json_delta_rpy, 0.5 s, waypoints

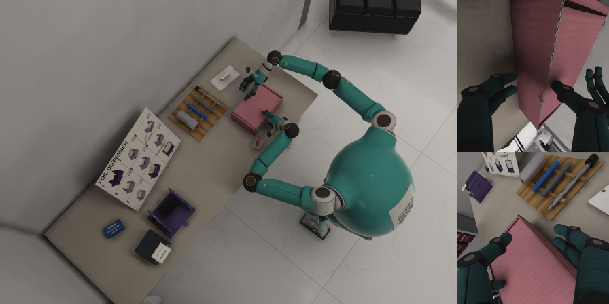R 720 12 126, 15 76 -63, 72 -52 -46, 65, tips 0 -42 146, 12 40 146, -12 40 146. L 556 15 62, 67 -20 -71, 73 2 68, 54, tips 0 38 146, 12 -34 147, -12 -33 147. Base. Camera 129 771 1981, 23 -24 -94, -76 -65 -2

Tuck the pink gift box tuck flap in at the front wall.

{"right": {"position": {"x": 0.1, "y": 0.4, "z": 2.8}, "grip": 0.52, "thumb": {"thumb_x": 0.0, "thumb_y": -0.6, "thumb_z": 0.0}, "index": {"index_x": 0.0, "index_y": 0.4, "index_z": 0.0}, "middle": {"middle_x": 0.0, "middle_y": 0.3, "middle_z": 0.0}}, "left": {"position": {"x": 0.6, "y": 0.2, "z": -7.5}, "rotation": {"roll": 0.2, "pitch": 0.4, "yaw": -0.1}, "grip": 0.32, "thumb": {"thumb_x": 0.0, "thumb_y": -7.4, "thumb_z": -0.8}, "index": {"index_x": 0.0, "index_y": 0.7, "index_z": 0.2}, "middle": {"middle_x": 0.0, "middle_y": -0.4, "middle_z": 0.0}}, "base": {"forward": -0.1, "left": 0.1, "turn_left": 0.0}}
